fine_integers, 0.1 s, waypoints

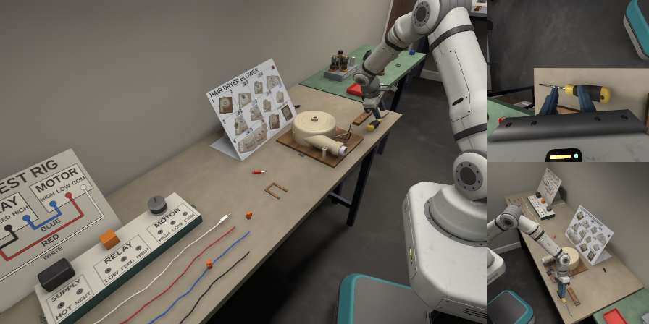R 230 -573 69, -43 -29 -86, 28 86 -43, 36. Base. Camera 395 580 701, 31 -70 -64, -94 -33 -8
22968,-57321,6943,-5229,-26589,5327,3562,0,0,0

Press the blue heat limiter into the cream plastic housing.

22736,-58154,6836,-10532,-26336,4267,3112,-18,-3,-9
